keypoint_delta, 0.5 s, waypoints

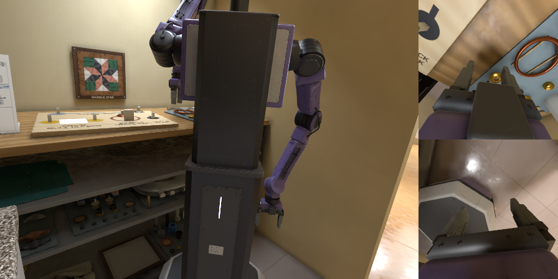R 335 660 920, 0 100 0, 99 0 -10, 94. L -173 133 1237, -1 100 0, 31 0 95, 64. Base. Camera 1082, 2 27 96, 100 -7 0

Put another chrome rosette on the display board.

R500500500 L639515561477499506526500498 B500500500
